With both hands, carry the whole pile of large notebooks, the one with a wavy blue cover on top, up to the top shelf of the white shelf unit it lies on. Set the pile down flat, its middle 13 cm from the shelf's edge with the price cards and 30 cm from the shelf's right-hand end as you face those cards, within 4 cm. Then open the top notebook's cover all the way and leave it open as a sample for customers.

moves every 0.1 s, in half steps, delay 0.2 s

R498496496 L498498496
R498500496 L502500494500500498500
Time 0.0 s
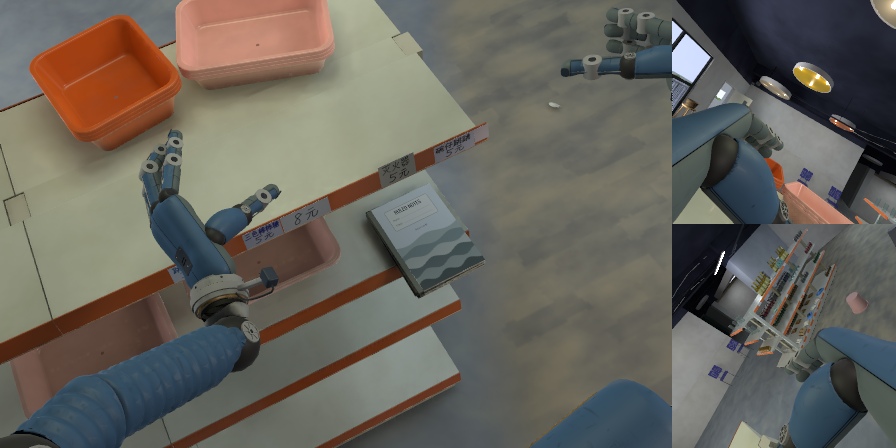C557 R592723472419523554559522578154t526483696i537667699m507668700r478668694e716742364 L431740430525523594585540467154t526517696i537333699m507332700r478331694e409671284

R496508494498500502500t500501500i500499500m500499500r500499500 L510504493498500496500t500499500i500501500m500501500r500501500
R496524494494498504500t500502501r500498500 L525512488497500490500t500498500r500502500
R494540494490496505500t500507502i500496501m500497500r500496500 L539522484493500486500t500494502i500504501m500503500r500504500
R492562494486494507500t500504501m500499500 L557534480491500477500t500496501m500501500
R490582493481494509500t500502501i500497501m500499500r500499500 L576544477488500471500i500503501m500501500r500501500
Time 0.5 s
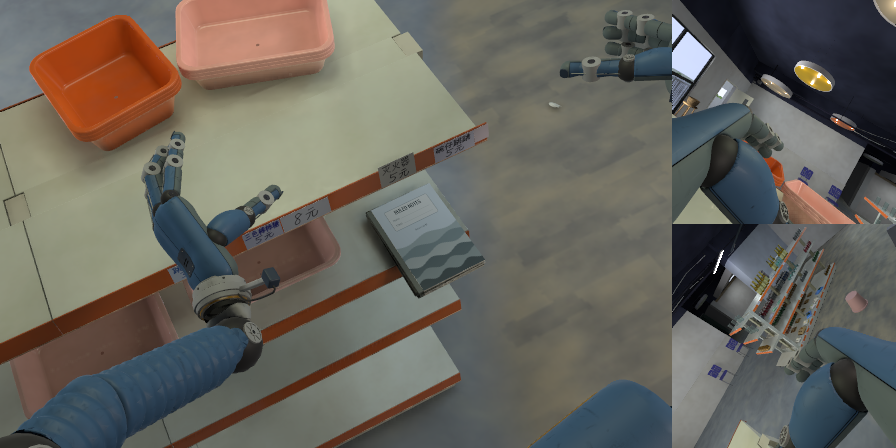C557 R591725472419523554559523578154t526484697i537666699m507667700r478667694e716742363 L433741430526524594586538467154t527516697i537334699m507333700r478332694e409671284

R488602493475494510500t500502500i500496500m500495500r500496500 L594556472486502465500t500498500i500504500m500505500r500504500
R486616493471492512500t500503500i500496500r500496500 L606564469484502461500t500498500i500504500r500505500
R485624491469492512500t500504500i500495500m500495500r500495500 L614570465483502457500t500496500i500505500m500505500r500505500
R485628491469492512500t500504500i500497500m500495500r500495500 L616572465481502455500t500499500i500501500m500501500r500505500
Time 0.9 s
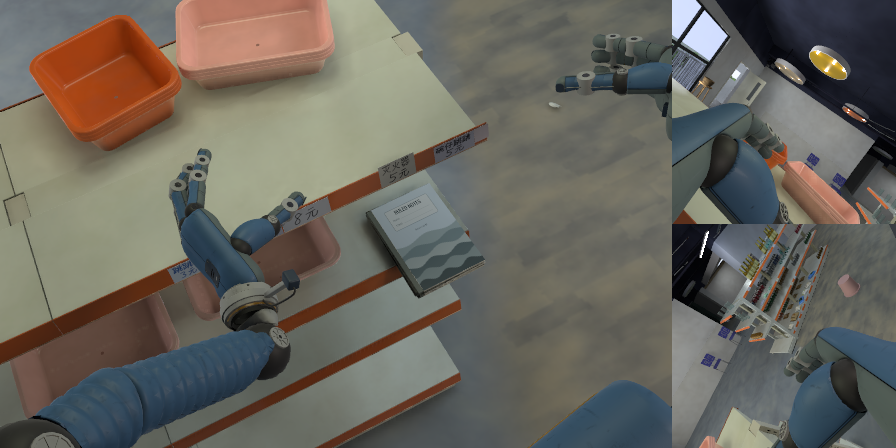C557 R590737472416524549555533577149t527488698i537662700m507665700r478664694e717743360 L444748427529525592591523465149t527511698i537338700m507335699r478336694e411671288

R485632491469492512500t500505500i500495500m500495500r500495500 L616574465481504455500t500492501i500504501m500502500r500506500
R485632491469490512500t500504500i500496500m500495500r500495500 L612576467481504455500t500496500i500504500m500504500r500504500
R487632491469490512500t500504500i500495500m500495500r500495500 L602584470481506455500t500495500m500505500r500505500
R487630491469492512500t500504500i500496500m500495500r500495500 L590592476481506455500t500497499i500503499m500506500r500505500
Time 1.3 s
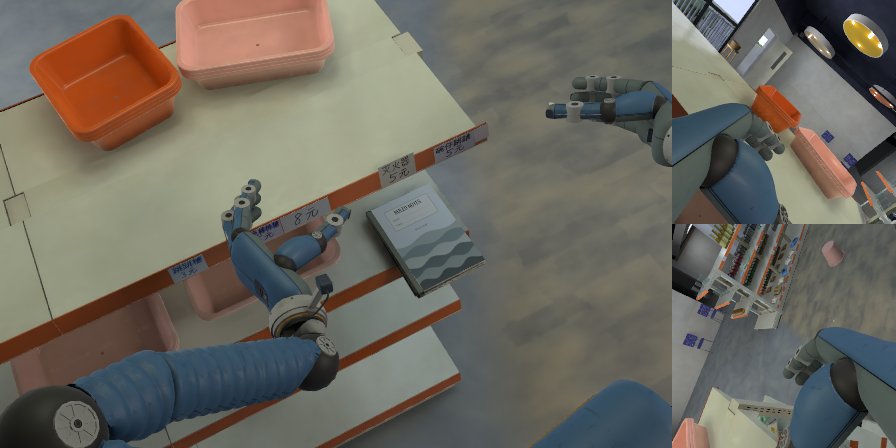C557 R587758471412525540547550572137t527494698i537656700m507658699r478657694e718743358 L463760422534526590594496465141t527508698i537342700m507340699r478343694e414673297

R486630493469492512500t500504500i500495500m500495500r500495500e489500521 L573604483481506455500t499496500i500504500m500505500r500505500
R484632493467492512500t500504500i500496500m500495500r500495500 L559614490483504455500t499495500i500505500m500506500r500505500
R484632493467492510500t500504500i500495500m500495500r500495500 L542624499483504453500t500494500i500506500m500505500r500505500
R482634493467492510500t500504500i500496500m500495500r500495500 L530636504481504453500t500495500i500505500m500506500r500505500
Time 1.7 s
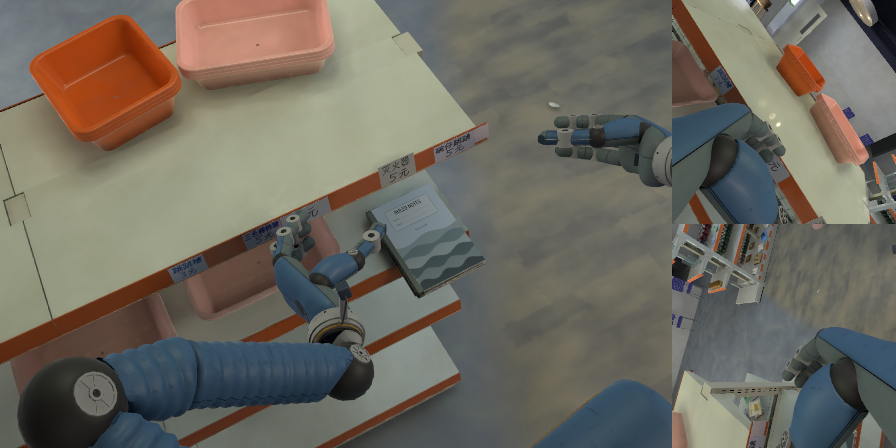C557 R585780469408523531538566565125t527499698i537650700m507652699r478651694e718744358 L479775418542525587589469466128t527501698i537348700m507346699r478349694e414681308

R484632493469492510500t500504500i500495500m500495500r500495500 L522642507481504453500t500495500i500505500m500505500r500505500
R485632491469492510500t500504500i500495500m500495500r500495500 L516644507481504455500t500495500i500505500m500506500r500505500
R487632491469492510500t500504500i500495500m500495500r500495500 L514646507481502455500t500495500i500505500m500505500r500505500
R487632491469492510500t500504500i500495500m500495500r500495500 L514646507479502457500t500495500i500505500m500505500r500505500
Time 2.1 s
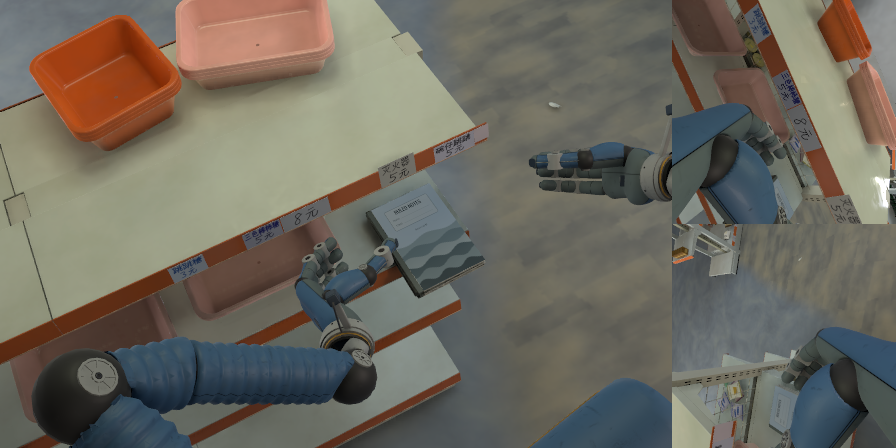C557 R582802468405521521529579554115t527504698i537644700m507646699r478645694e716745363 L487796419549521585577444470115t526495698i537355700m507353699r478355693e407700317

R484634493469492510500t500504500i500495500m500495500r500495500 L514646507479502457500t500495500i500505500m500505500r500505500
R484634493469492510500t500504500i500495500m500495500r500495500e458542565 L514646507479502457500t500495500i500505500m500505500r500505500
R484634493469492510500t500504500i500495500m500495500r500495500e456550565 L514648507479502455500t500496500i500505500m500505500r500505500
R485634491469492510500t500505500i500495500m500495500r500495500e452560565 L512648507479502455500t500496500i500505500m500505500r500505500
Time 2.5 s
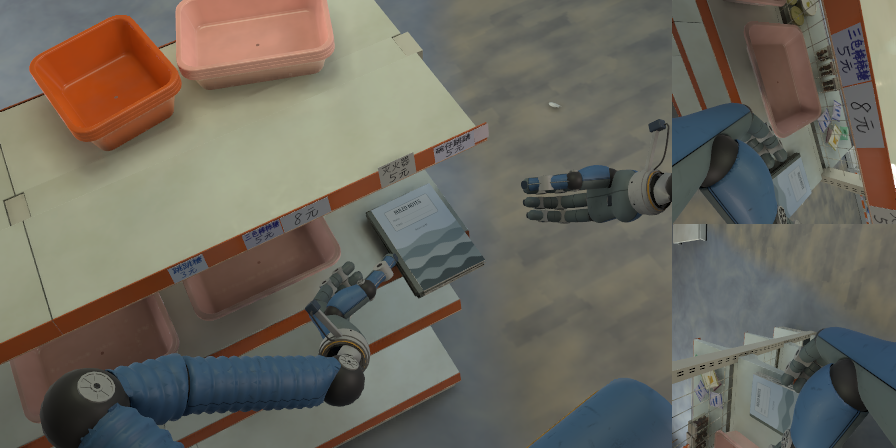C557 R579824467402516513520589540104t527509698i537638700m507639699r478639694e712749370 L490819421555516582559423476103t526489698i537361700m507359699r478361693e400723319

R485632491471492512500t500510500i500495500m500495500r500495500e448570563 L512648505479502457500t500496500i500505500m500505500r500505500
R485632491471492512500t500505500i500495500m500495500r500495500 L512648505481502457500t500496500i500505500m500505500r500505500
R486630493471492510500t500504500i500495500m500495500r500495500 L514646505481502459500t500496500i500505500m500505500r500505500
R486626493471494510500t499503500i500495500m500495500r500495500 L512640505480500461500t500496500i500505500m500505500r500505500
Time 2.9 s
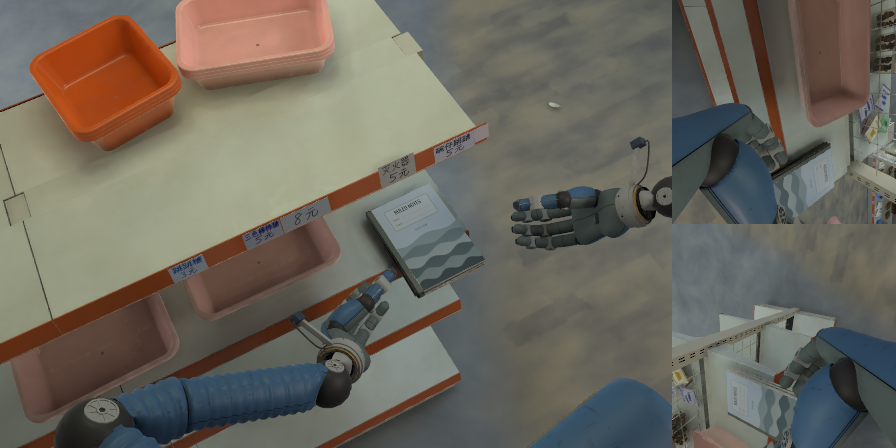C557 R576846466401510505511596525092t527515698i537631700m507633700r478633694e706757380 L493843423559509580536408484092t526484698i537368700m507366699r478368693e395747317

R486612493475494508500m500495500 L510624503482500465500t500496500i500505500m500505500
R487596491480496507500t500504500i500497500m500495500r500497500 L508608501484500469500t500496500i500504500m500505500r500503500
R490572493486498503500t500504500 L506584500487502477500t500496500m500505500
R492552494488498501500t500504500 L502562498491500483500t500496500
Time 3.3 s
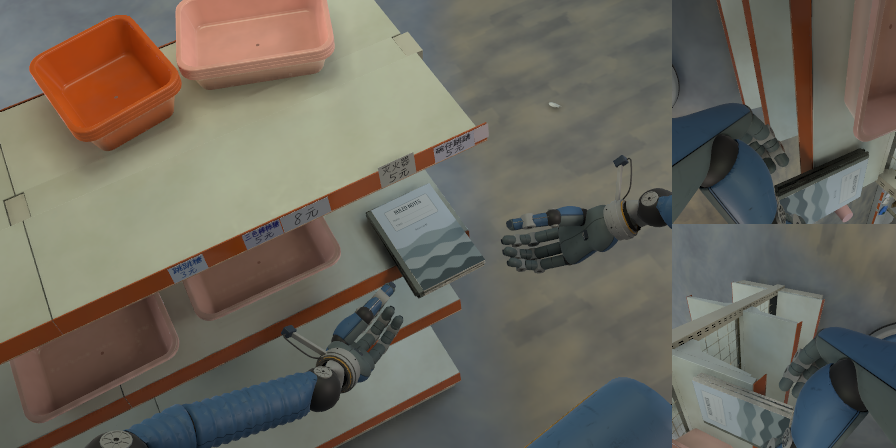C557 R574867465400503498502600509080t526520698i537626700m507627700r478627694e696771387 L496865425561503579513401494081t527480698i537374700m507372700r478373694e395770312

R494532496t500501500i500499500 L500538498495500492500t500495500i500503500m500501500
Rt500505500i500496500m500498500 L498520496496500496500t500491499i500506499m500502499
R498504496t500502500i500499500m500499500 Lt500499500i500501500m500501500
Rm499500500 Lt500502500i500498500m499500500
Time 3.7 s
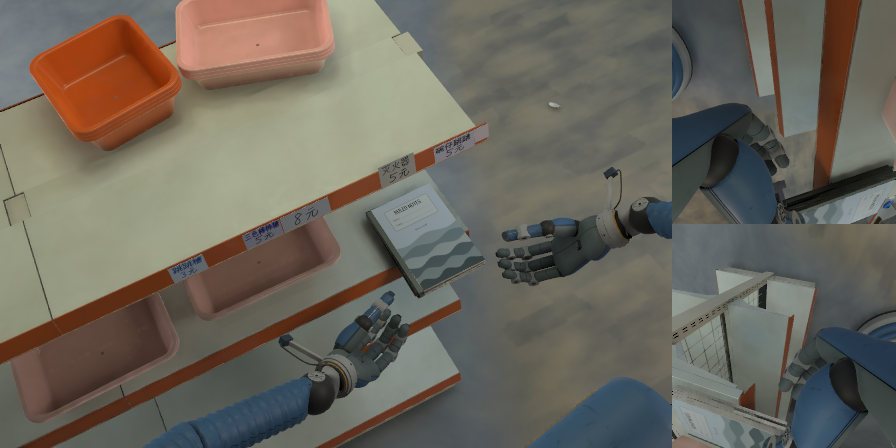C557 R573877464400499496499600501074t526524698i536624700m507624700r479625694e690779391 L498877426561499579500400499073t527475698i537376700m507376700r478375694e396783308

Rm500501500 Lm500499501
Ri500501500m500501500 Lm500499500
hold
hold
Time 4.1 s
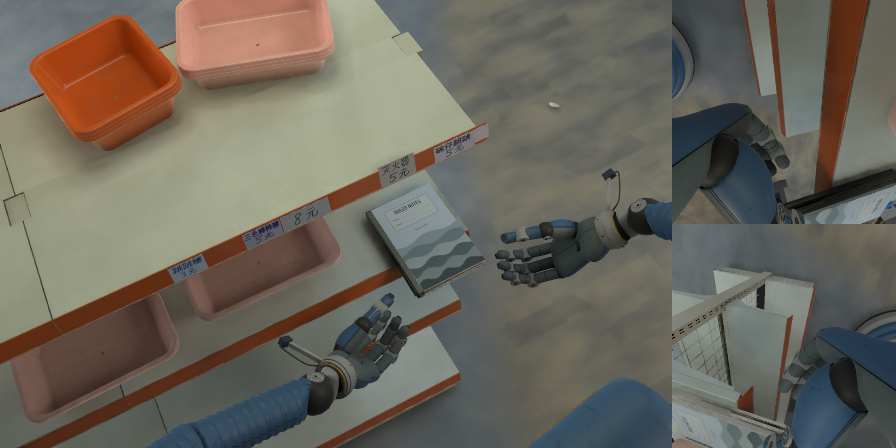C557 R573878464400500496500600500071t527526698i536623700m507623700r479625694e690779391 L498878425561499579500400500071t526473698i537377699m507377699r478375694e397784308

hold
hold
R500494496 L498496496
R498492494 L498496494
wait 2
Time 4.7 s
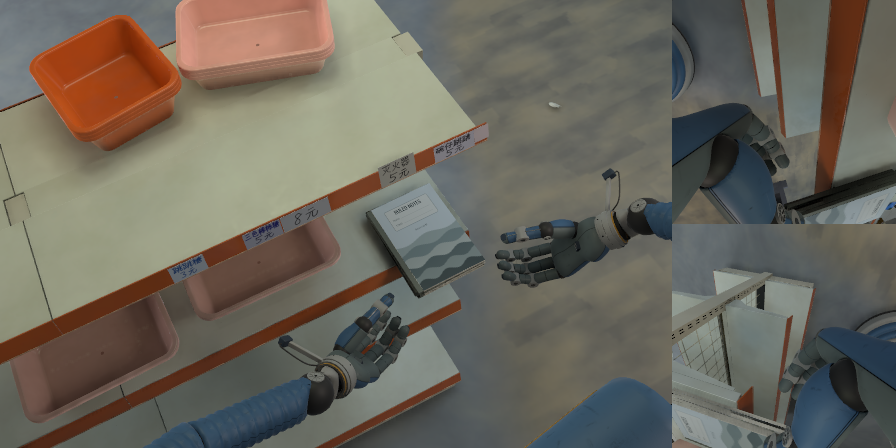C557 R573878464400500496500600500071t527526698i536623700m507624700r479625694e690779391 L498878425561500579500400500072t526474698i537377699m507376699r478375694e397783308

L498496496
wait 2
R494496498r499499500 L504496502r500501500
R484494497t500501500r499498500 L509496511r500502500
R470492498t500504500i500498500m500499500r500498500 L520494525t500496500i500502500m500501500
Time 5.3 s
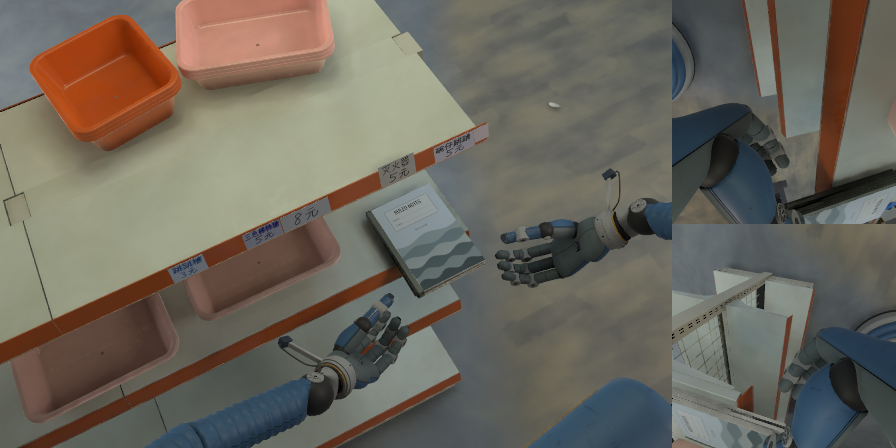C557 R572878464400500496500600500071t527526698i536623700m507624700r479625694e690778391 L497878425561500579500400500072t526474698i537377699m507376699r478375694e396783308

R454490499t500503500i500497500m500497500r500497500 L532492538t500497500i500503500m500503500r500503500
R440490500t500504500m500498500 L543490551t500496500i500502500m500501500
R432488502500502500500i500497500m500497500r500497500 L548490557498500502500t500491499i500505500m500503500r500504500
R430490500t500503500m500499500r500497500 L548490559t500499500i501500500m499500500
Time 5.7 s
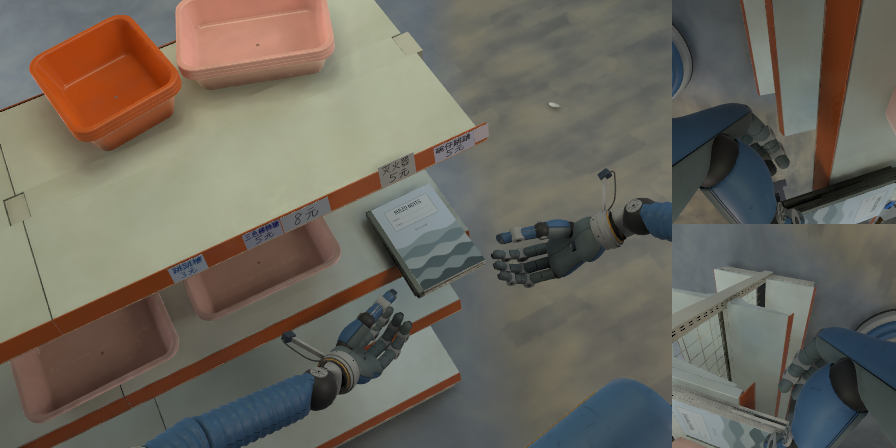C557 R569878464400500496500600500068t527529698i536622700m507623700r478623694e689779392 L500878429562499579500400499068t527472698i536378699m507377699r478377694e399783311

R430488498t500508498i500495499m500497499r500495500 L546490557t500494500i500504500m500503500r499505500
R432492496t500501500i501499500m500499500 L543490551t500500501m500503500r499503500
R436494496500500500500t500507499i500496500m500497500r500496500 L539494547t500497500i500504500m500505500r500504500
R444494496t500500501i500498501 L536496540i500503500m500505500
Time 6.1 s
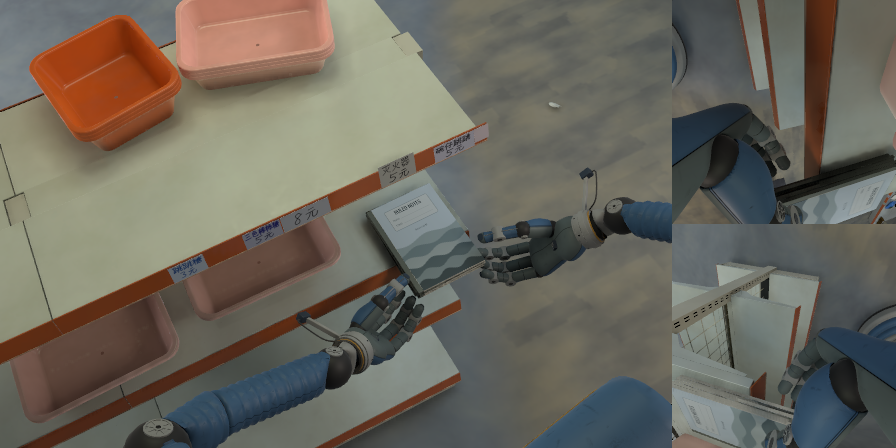C557 R558877465400500497500600500061t527533698i536618700m507620699r478619694e685780395 L508877439562500579500400500062t526467698i537381700m507379699r478381694e406782322

R450494495t500502500i500496500m500496500r500498500 L530496534t500498500i500503500m500504500r500502500
R464496496i500499500m500499500 L522496525t500497500m501500500r500501500
R474496496t500506499i500496499m500498500r500499500 L515496515t500499500m500502500
R484496497t499500500i500499500m500498500 Lt500496499i500502500
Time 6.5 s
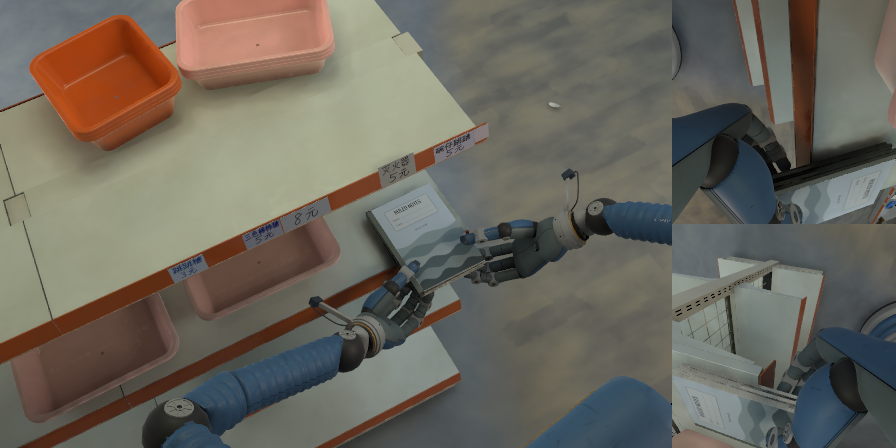C557 R548876464400500497500600500054t527536698i537615700m507617699r478615694e680782398 L514877447562500579500400500054t527464698i537385699m507385699r478385694e413781329

Rt500501500i500498500m500499500 Lt500501500i500501500
Rt500497500i500501500m500498500
R500496496t500502500i500497500m500497500r500496500 L500498496t499499500i500503500m500503500r500504500
Rt500503500i500496500m500496500r500495500 Lt500497500i500504500m500504500r500505500
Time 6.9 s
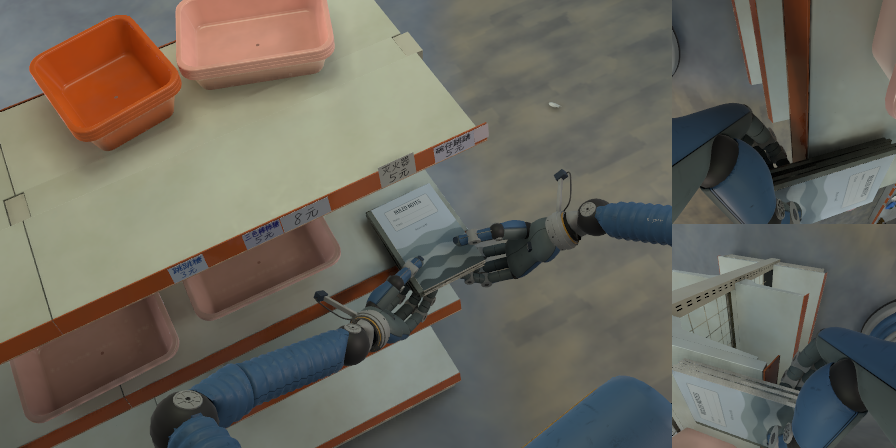C557 R545876464400500497500600500050t526538698i537613700m507615699r478614694e679782399 L516877449562501579500400500049t527461697i537387699m507387699r478385694e416780331

Rm500496500r500495500 Lm500504500r500505500
Rt500503500i500496500m500496500r500495500 Lt500497500i500504500m500504500r500505500
Rt500503500i500496500m500496500r500495500 Lt500497500i500504500m500504500r500505500
Ri501500500m500496500r500495500 Li500504500m500504500r500505500
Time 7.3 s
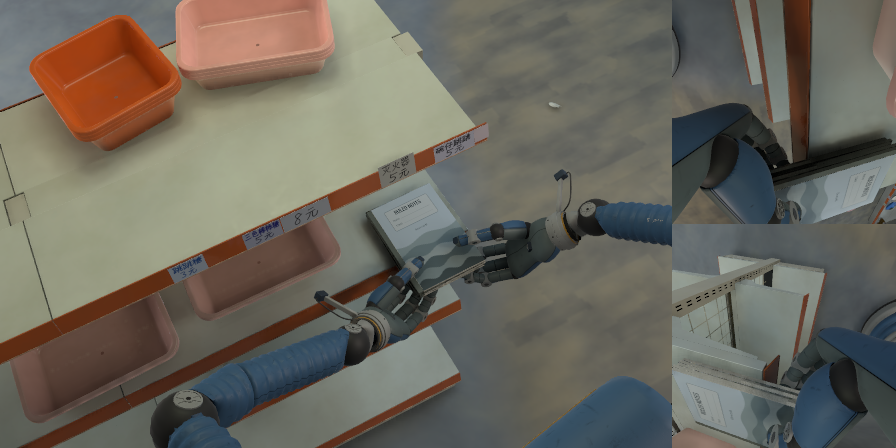C557 R545876464400500497500600500044t527540698i537609700m507611699r478610694e679782399 L516877449562501579500400501044t527460698i537391699m507390699r478390694e416780331

Rt500503500i500501500m500496500r500501500 Lt500497500i500504500m500504500r500505500
Rt500503500m500501500r500501500 Lt500497500i500499500m500504500r500501500
Lt500497500m500499500r500499500
Rt499503500 Lt500497500
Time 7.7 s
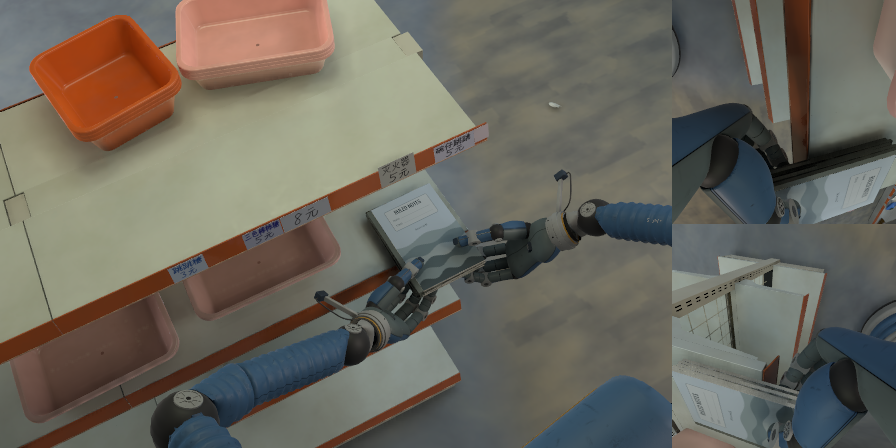C557 R545877464400500497500600500039t527543698i537608700m507607700r478606694e679782399 L516877449561501579500400501037t527458698i537395700m507394699r478395694e416780331

Rt499503500 Lt500497500
Rt500503500 Lt499496500
Rt500503500
Rt500503500 Lt500497500
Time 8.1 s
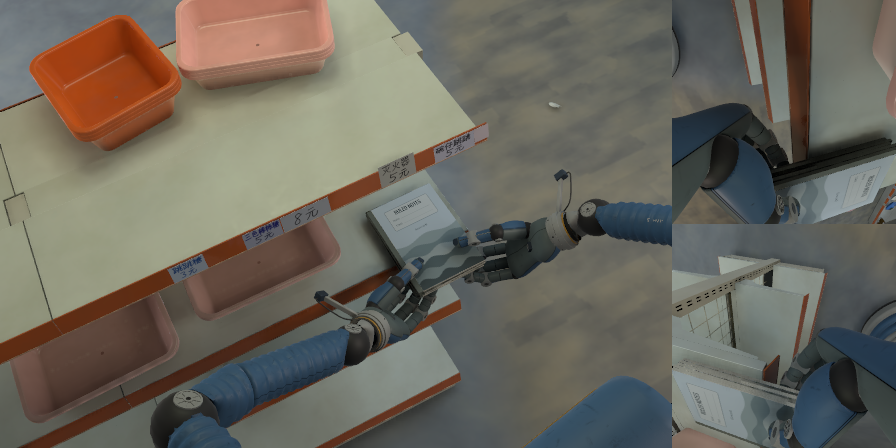C557 R545876464400500497500600500036t526547698i537609700m507609699r478608694e679782399 L516877449561501579501400500035t527454698i537393700m507393700r478394694e416780331

Lt500497500
Rt500502500
Rt500502500 Lt500497500
Rt500502500
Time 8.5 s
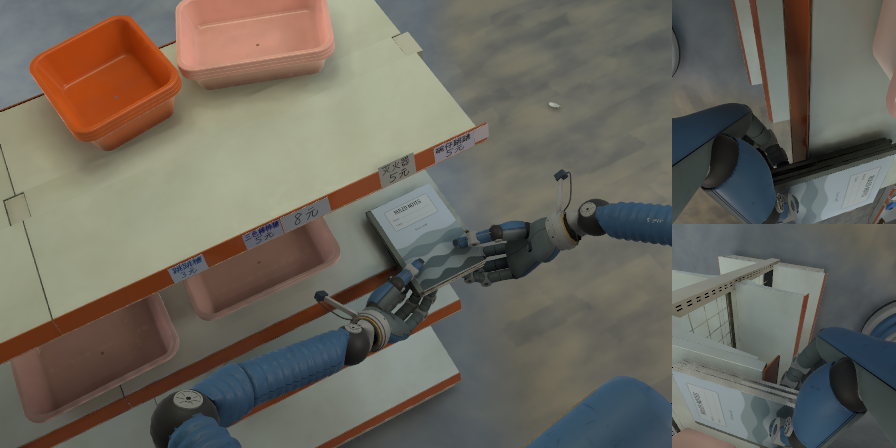C557 R545876464400500497500600500033t527550698i537609700m507609699r478608694e679782399 L516877449562501579501400500031t526450698i537393700m507393700r478394694e416780331

Rt500502500 Lt500498500
Rt500502500 Lt500501500
Lt500497499i500503500m500502500r500501500
Rt500497500 Lt501488496i500508498m500504498r500502499
Rt500503499i500496499m500498499r500498499 Lt502479494i500512497m500507498r500504499
Rt501512496i500491498m500496499r500497499 Lt502478493i500512497
Rt502522493i500487497m500493498r500496499 Li500512497m500506498
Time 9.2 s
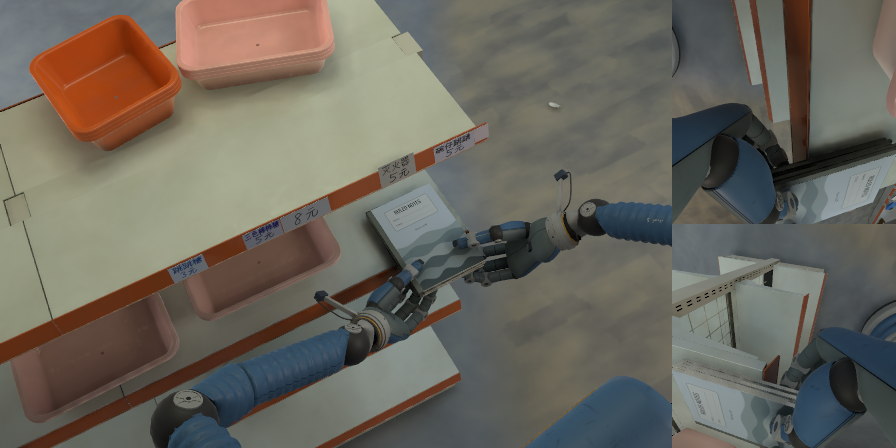C557 R545876464400500497500600500030t527553698i537609700m507609699r478608694e679782399 L516877449562501579501400500027t527447697i537395700m507394699r478394694e416780331

Rt502520493i500487497 Lt502479493m500507498
Rt502519494 Lr500504499
Li500512497
Rm500494498r500497499
Rt502519494i500487497
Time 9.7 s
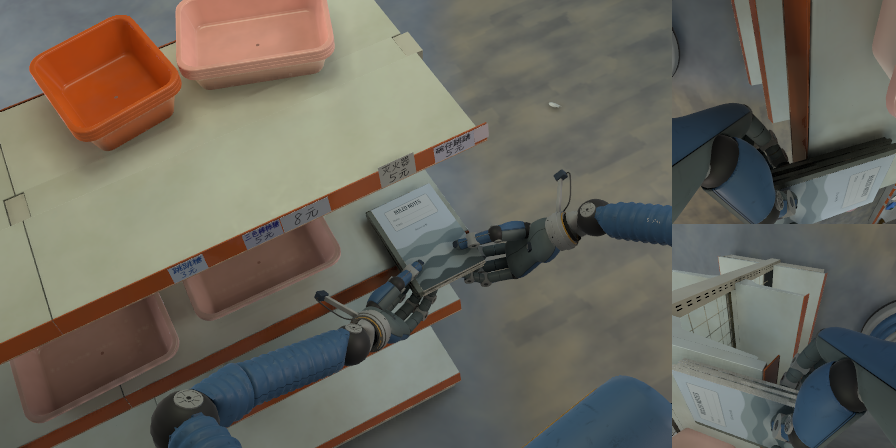C557 R545876464400500497500600500024t527556696i537606699m507607699r478606693e679782399 L516877449562501579501400500024t527445697i537396699m507395699r478395693e416780332

hold
hold
hold
hold
Rr501497499
hold
hold
hold
hold
hold
hold
hold
hold
hold
Lr501504499
hold
hold
Ri499487496
hold
hold
hold
Ri500487497 Lm501507498
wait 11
Rm500493498
hold
hold
hold
hold
hold
hold
hold
Li499513497
hold
hold
Li500512496
hold
hold
hold
Rr500497499
hold
hold
hold
hold
hold
hold
hold
Ri499486496
hold
L498494496
R500490496 L498492496502500500500
R500486496502500502500 L498488496
R500480496504500502500m501494498r500498500 L498480496506500502500t502480494
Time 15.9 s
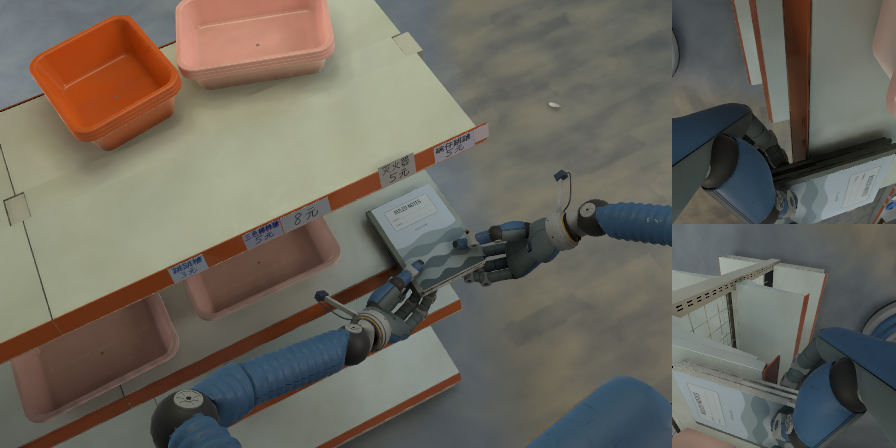C557 R545876464400500497500600501024t527556696i536606699m507606699r478606693e679782399 L516877449562501579501400500024t527445697i537396699m507395699r478395693e416780331

R500472496508500504500 L498474496508500503500
R503464490510500505500t501519494r500498500 L503464490512500505500
R507456482512500507500r500498500 L505458480512500505500t500480493i499514496
R512448467514500507500r500498500 L512450467514500505500e487496489
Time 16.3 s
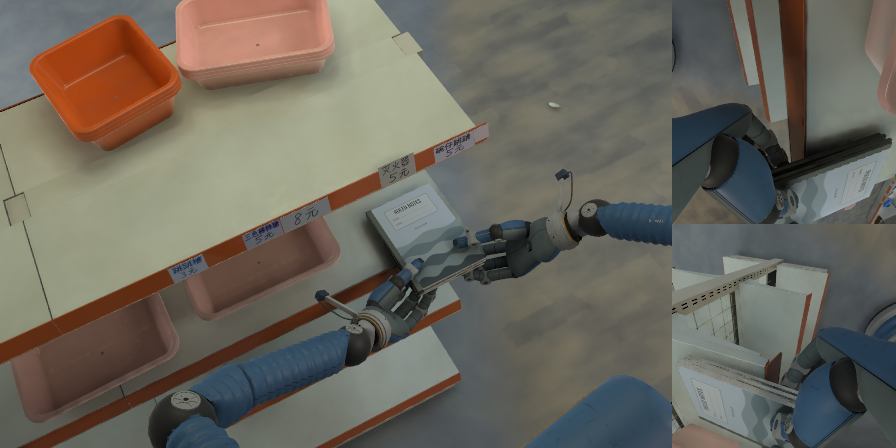C557 R545874464400499497499600503024t528556697i536607699m507606699r478605693e680781399 L516874449562500579502400498024t528445697i537395699m507396699r478398693e415780331

R519442453514500507500r500498500 L517444453514500505500i500515496m500505498e483496487
R526440438512500507500t499519494r500498500 L524442437512500503500t498480493r500501500
R533442424510498507500t498519494r500498500 L531442424510500503500
R536442412 L536442414
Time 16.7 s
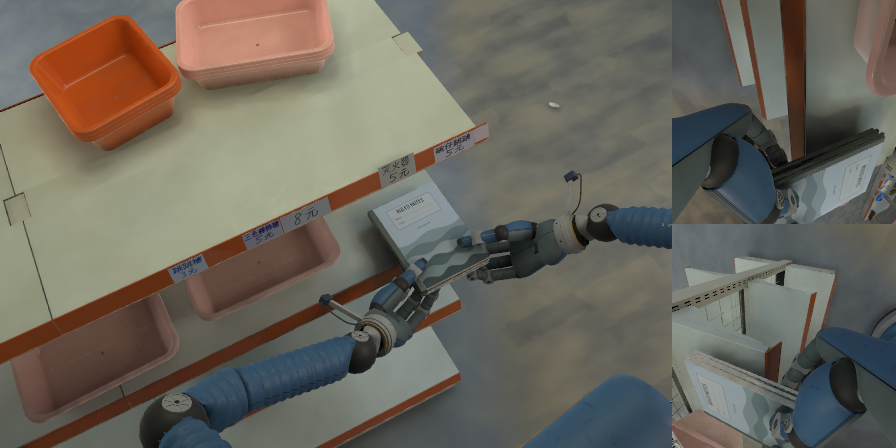C557 R547867459400497498496600509024t529556697i536607699m508605698r478602693e686778395 L518867444562497579506400492024t529445697i536394699m507397699r479399693e412778329

R538440406506498504500i501484496r500498500 L538440408508502501500
R540438402504498504500 L538438404508502501500t497480493r500501500
R536434402504498504500r500499500 L536434406
R532424410t497519493r500501500 L532424412508502499500
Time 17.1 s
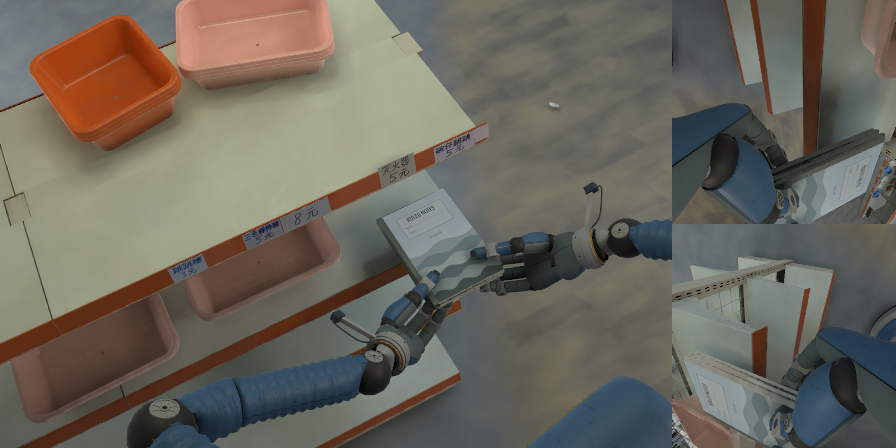C557 R553858446400495498495599512024t529556697i536607699m508605698r478601693e696771388 L524858431561497579508401490024t529445697i536394699m507397699r479400693e408776327

R525412419504498504500 L525414421
R514398431m500496499r500499500 L516400431506502498500t497481493r500501500
R506386440r500498499 L506386442t496481493
R495372452 L497374454
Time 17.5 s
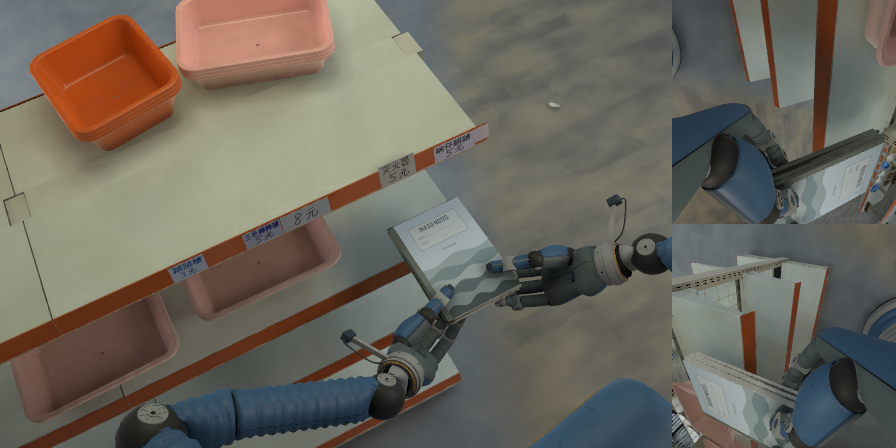C557 R558846432400494499494599513024t529556697i536607699m508605698r478602693e706761378 L530846417562495579508401488024t529445697i536394699m507397699r479400693e405773324

R488362461 L488364463r500502500
R480356469 L482358471
R476354474r500498500 L475354476
R471352478t497518494 L471354480
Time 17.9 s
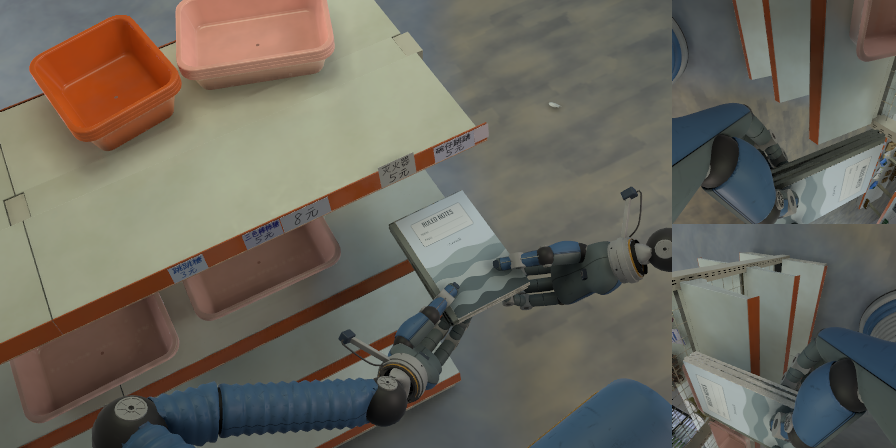C557 R558827424400494498494599513024t529556697i536607699m508605699r478601693e712751370 L529827409562496578508401488024t529445697i536394699m507397699r478400693e401760323

R467352480 L469352482
R467352482t496518493r500499500 L469352484t496481493
R465354482r501500500 L467354484
R461360485 L463360488
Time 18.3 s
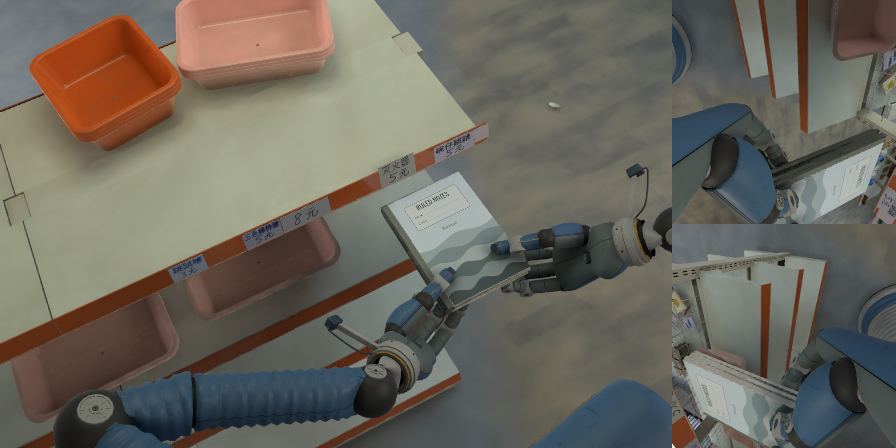C557 R554804421400495498495599513024t529556697i536607699m508605699r478601693e715746365 L525804406562496578508401488024t529445697i536394699m507397699r478400693e397739319

R454370491 L456370493
R442388500r500499499 L444386502t496481493
R429406510 L431406512
R415430521r500498499 L414430523t495481493e478436410
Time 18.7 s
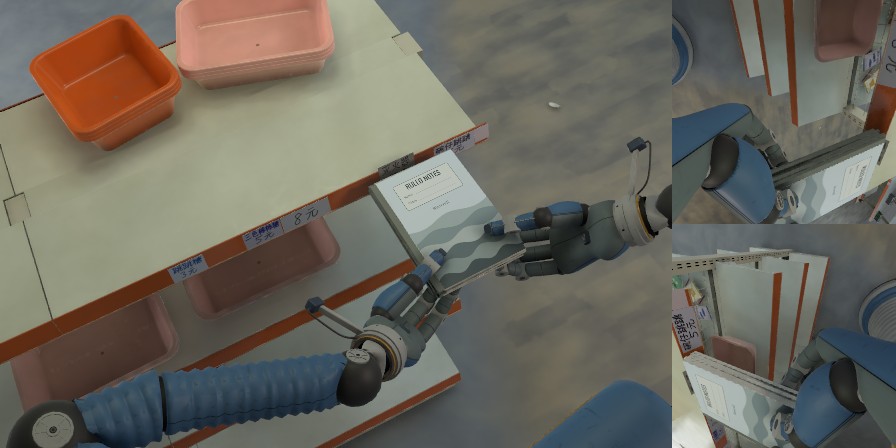C557 R548783419400495498495599513024t528556697i536607699m508605699r479602694e715745365 L520783404562496578508401488024t528445697i536394699m507397699r478400693e394717308

R402450530t496518494e427536606 L402450532e479452417
R389472537 L389470539e483462425
R383484543 L383482545
R379492544 L379490546r500502499
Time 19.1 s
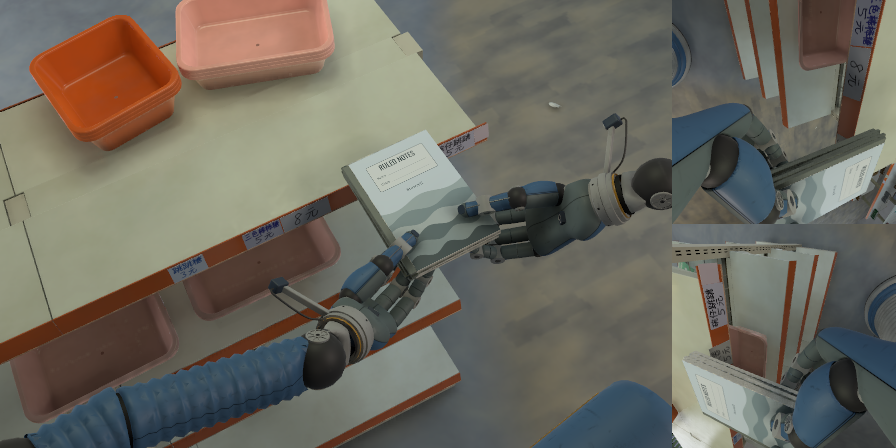C557 R535772423400495497495599513024t528556697i536607699m508605699r479602693e707748379 L506773408563495578507401488024t528445697i536394699m507397699r478400693e391704292

R379492544 L381492547
R385496545i500485496 L387494545t495481494
R393500543 L395498543r500503499
R407506542 L407504544
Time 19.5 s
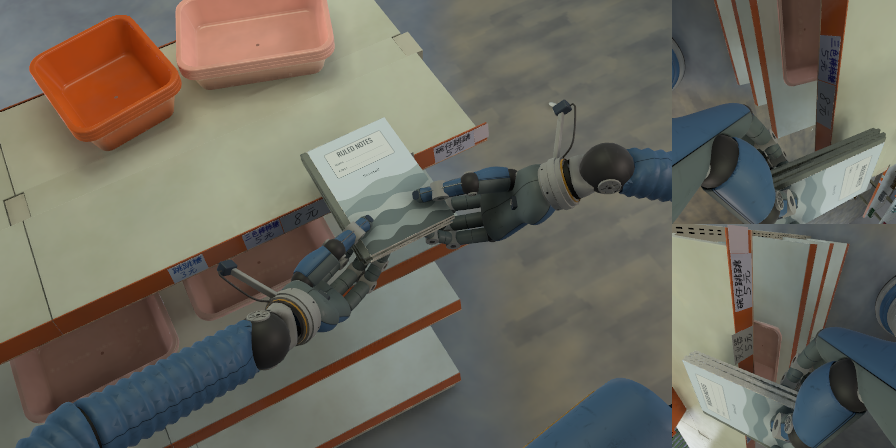C557 R515771431400494496493599513024t528556697i536607699m508605699r479601693e690755397 L487772416563494577506401487024t527445697i536394699m507397699r478400693e390697281

R421510541e412530555 L421510543m501504498
R440516536e427526541 L439516538
R456518533e448526529 L458518533
R472518524 L474518526502498502500
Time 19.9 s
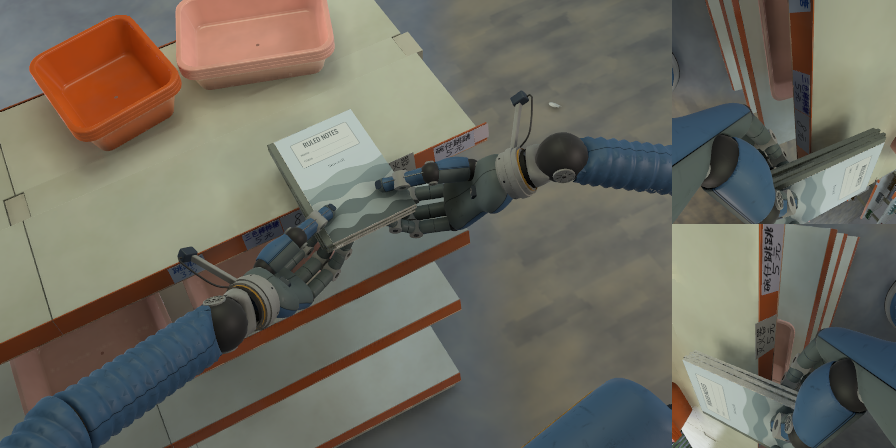C557 R500773438400494496493599513024t528556697i536607699m508605699r479601693e675758408 L471773424563494577506401487024t527445697i536394699m507397699r478400693e393689280

R485514519 L487516519
R493510512 L493510512m500504499
R496506506 L498506506
hold
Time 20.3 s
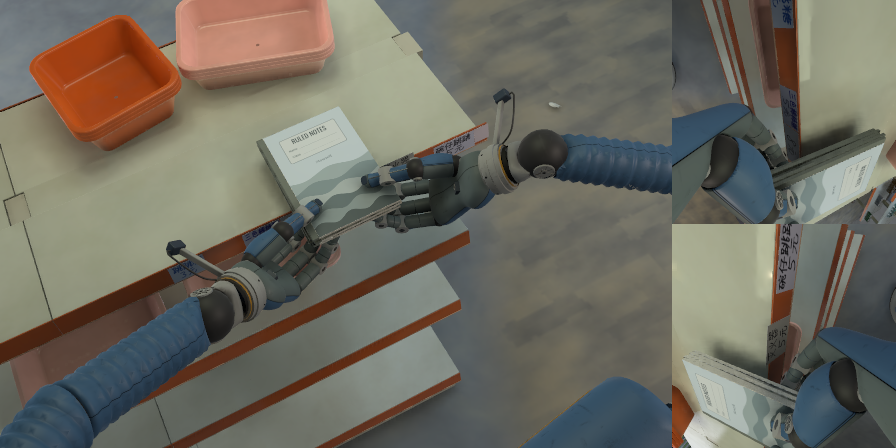C557 R495777443400493497493599513024t528556697i536607699m508605699r479601693e669761412 L466777428563494578507401487024t527445697i536394699m508396698r478400693e394690283

hold
hold
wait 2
Rt496518494
hold
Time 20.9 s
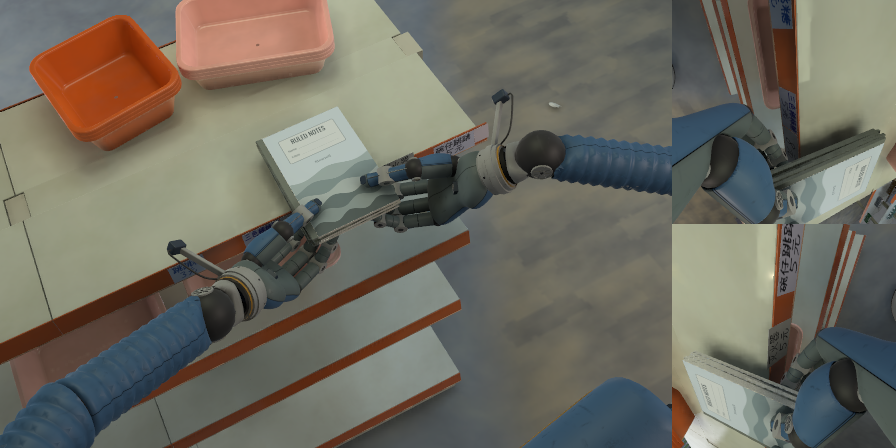C557 R495778444400493497493599513024t528556697i536607699m508605699r479601693e668761412 L466778429562494578507401487024t527445697i536394699m508396699r478400693e394691284

hold
Lt494481494
R500494496
hold
Lt495481493r501503499
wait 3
Rt495518494
R500496496i501485496 L500496498
R500498498 L500498498
R502500498500500500500 L502502500500500500500t494481494r500504499
R502504500498500498500 L502504500496500498500
R504506500496502498500 L504506500494500498500
R504506502496502498500 L504506502494500498500t495481493
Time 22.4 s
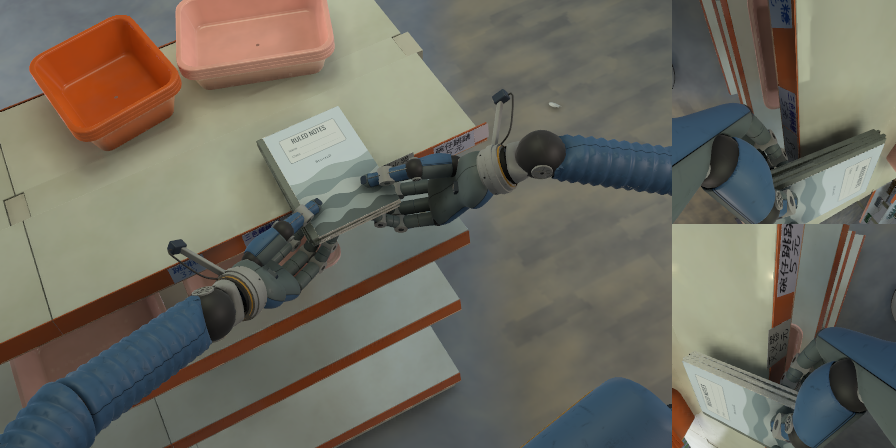C557 R495778444400493497493599513024t527556697i537607699m508605699r479601693e668761412 L466778430562494578507401487024t527445697i536394699m507396699r479400693e394691285

R502506500494502498500t497518494i500483496 L506506500494500498500r500502499
R502506500494500498500 L504506500494500498500
R500506498492500496500t498518494 L502506498492500497500
R498506496492500496500 L500508498492502497500t498481494r500504498
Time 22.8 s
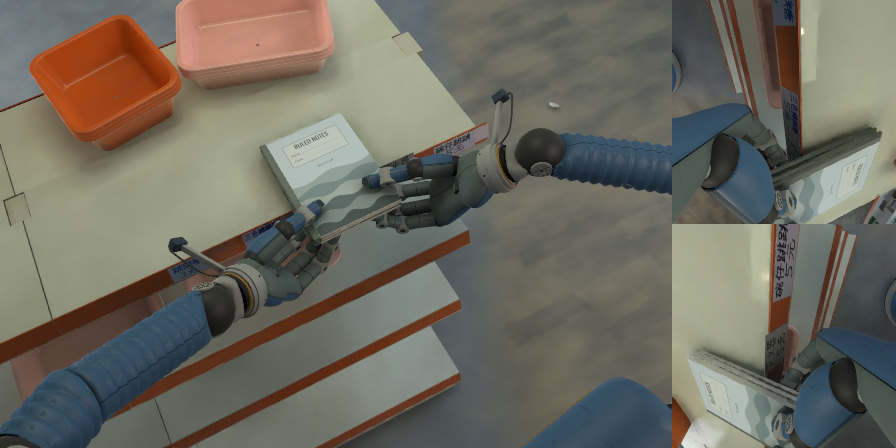C557 R495780445400495498495599509024t526556697i537608699m508605699r479601693e668761412 L466780430562496578505401491024t525445697i536393699m507396699r479401693e397688288

R498506496492500496500 L500508496492500496500
R498506496494500496500r500497499 L500508496492500497500
R498506496t500518494i500485496 L502508496494500498500r501505498
R498506496498500498500t501518494r500496499 L502506496t500481494i500514496
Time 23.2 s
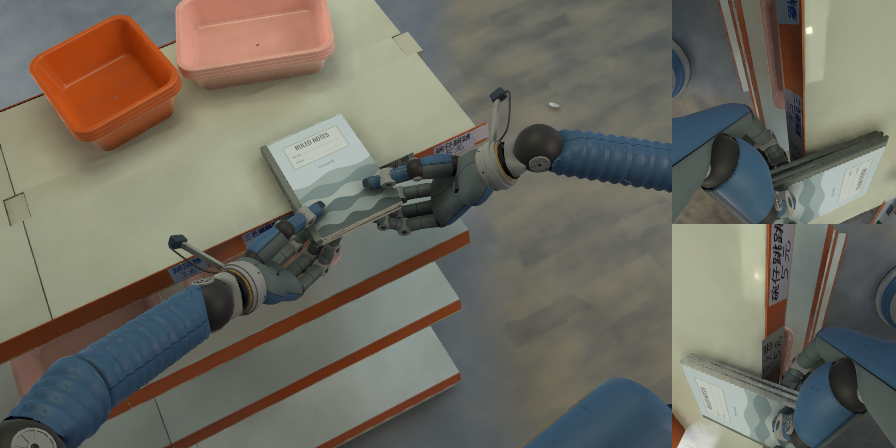C557 R496782445400497498497600504024t524556696i537607700m508606699r479603693e667761412 L466782431563498578503400496024t524445697i537394699m508396699r478399693e402684291

R498508494r500496499 L502508496t501481494i500513497
R498496496500500500500t502518494 L500498496500500500500r500505498
L500496496t502480494
Lt502480494
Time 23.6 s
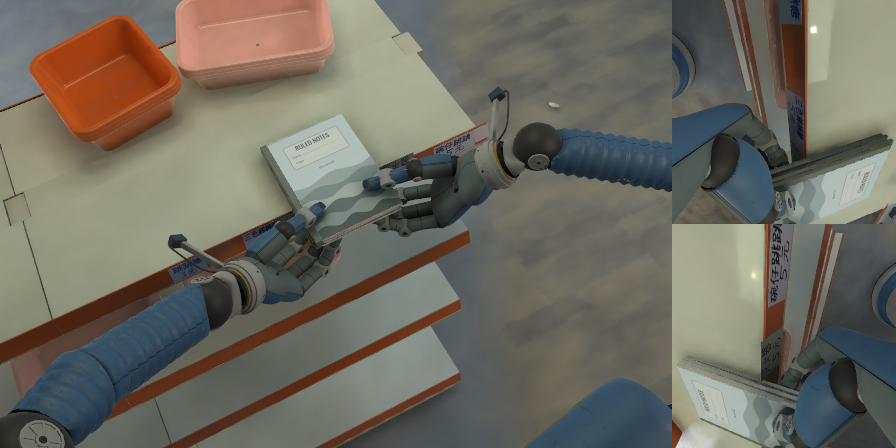C557 R496782446400498498498600503024t524556696i537606699m508606699r478604693e666761413 L466783431563499578501400497024t523446697i537395699m508396699r479398693e403682292

Rt502519494 L500496496498500500500
Rt503519494
Lt503480494
Ri499486496
